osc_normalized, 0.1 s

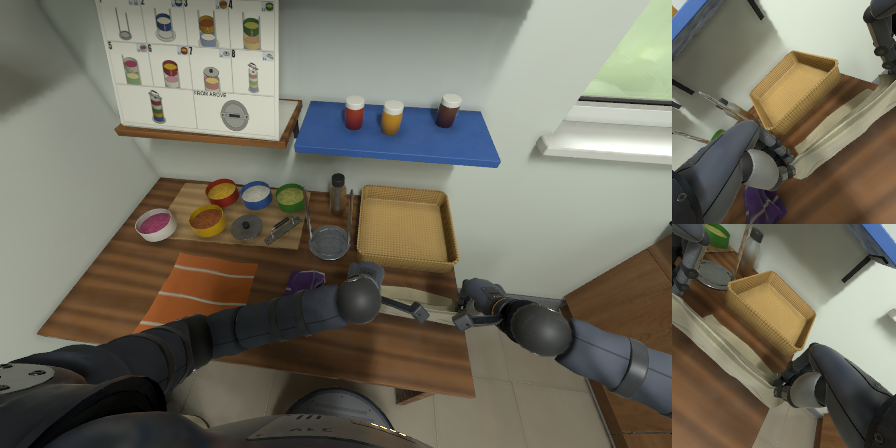R 384 -251 146, -1 -1 -100, 99 12 -1, 0, tips 15 40 126, 22 52 126, 4 48 126, -12 47 122, -28 49 110. L 392 -34 145, -1 0 -100, -99 16 1, 0, tips 15 -36 125, 22 -50 125, 4 -49 126, -13 -46 122, -27 -49 110. Base. Head 8 52. Camera 125 10 751, 61 9 -79, 14 -99 0

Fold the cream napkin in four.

[-0.045, 0.000, -0.038, 0.000, 0.000, 0.000, 1.00, 0.000, 0.000, 0.000, 0.000, 0.000, 0.000, 0.000, 0.000, 0.000, 0.000, 0.000, 0.000, 0.000, 0.000, 0.000, -0.045, -0.002, -0.044, 0.000, 0.000, 0.000, 1.00, 0.000, 0.000, 0.000, 0.000, 0.000, 0.000, 0.000, 0.000, 0.000, 0.000, 0.000, 0.000, 0.000, 0.000, 0.000, 0.000, 0.000, 0.000, 0.000, 0.000]
